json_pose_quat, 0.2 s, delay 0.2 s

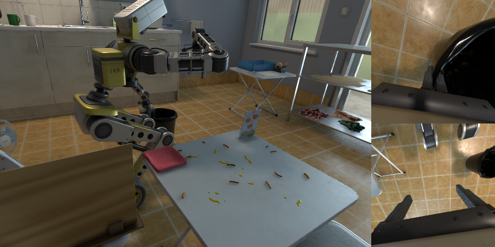R 377 -144 743, 0 0 -100, 0 100 0, 110. L 328 372 273, 12 0 -99, 99 -1 12, 6. Base. Camera -426 -1131 1012, 55 73 -41, 81 -58 4
{"right": {"position": [0.377, -0.144, 0.743], "rotation": [0.000, 0.000, 1.000, 0.000], "gripper": 0.110}, "left": {"position": [0.328, 0.372, 0.273], "rotation": [0.044, 0.710, 0.701, 0.043], "gripper": 0.006}, "base": [0.000, 0.000, 0.000]}

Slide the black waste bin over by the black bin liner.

{"left": {"position": [0.328, 0.372, 0.274], "rotation": [0.048, 0.710, 0.701, 0.048], "gripper": 0.000}, "base": [0.003, 0.000, -0.005]}
